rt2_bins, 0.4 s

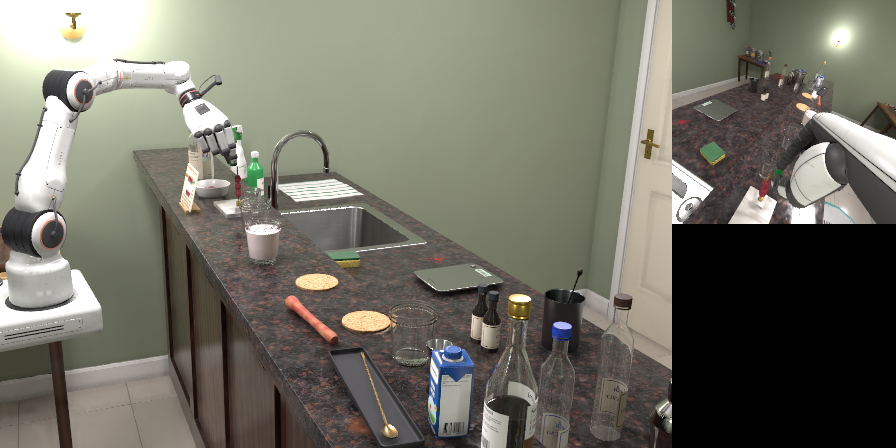R 634 172 177, 34 -5 -94, 0 -100 5, 2, tips 23 49 176, 23 80 178, 9 64 90, -14 61 80, -31 60 72. Base. Camera -122 -1878 647, 45 84 -29, 88 -47 1

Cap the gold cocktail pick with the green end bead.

0 128 128 128 130 128 128 254 127 123 129 127 133 129 128 127 131 128 127 131 128 127 130 128 128 128
